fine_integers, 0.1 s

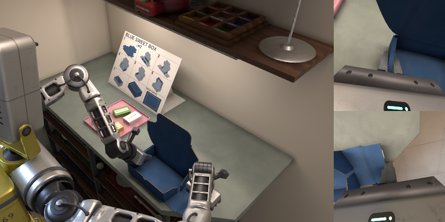R 447 -340 38, 11 -1 -99, 1 -100 1, 0. L 474 -11 23, 69 2 -72, 3 -100 0, 10. Base. Camera -79 -704 983, 54 56 -63, 72 -69 0
44683,-33969,3829,31304,223,1694,0,47358,-1058,2263,-29086,-402,-11649,955,0,0,0

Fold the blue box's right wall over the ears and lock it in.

44726,-32496,5429,31408,278,1669,0,47455,-997,961,-28896,-431,-11999,795,0,-4,0
